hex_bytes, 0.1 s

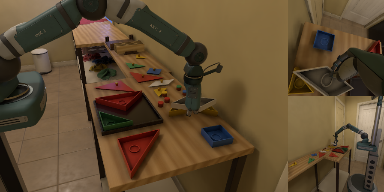R 193 454 718, 16 80 58, -22 60 -77, 0, tips 15 31 124, 21 45 119, 4 46 117. Base. Camera 532, 0 48 88, 100 1 0

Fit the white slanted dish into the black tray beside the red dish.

7627F880A7F26BD69BFFF80280F7FD7F47F67F4800800800800800800
